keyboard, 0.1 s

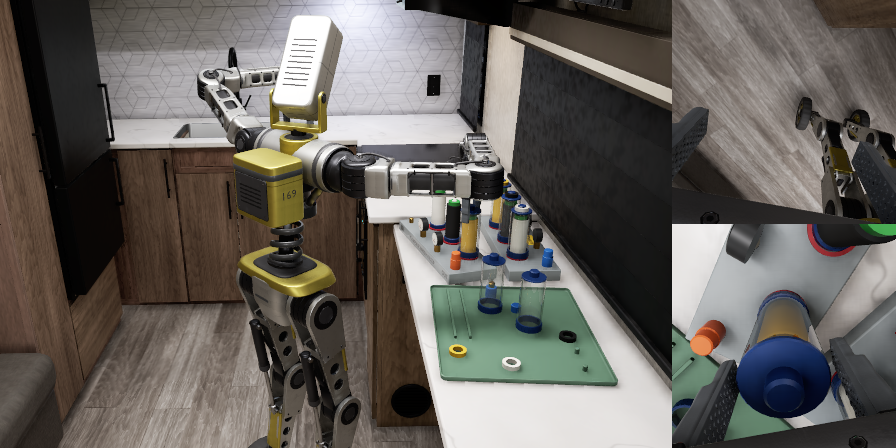R 378 692 1744, 0 100 0, 55 0 84, 68. L -136 566 2191, 0 100 0, 68 0 -74, 110. Base. Camera 862, -1 38 93, 100 1 0

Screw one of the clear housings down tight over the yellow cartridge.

R> q11
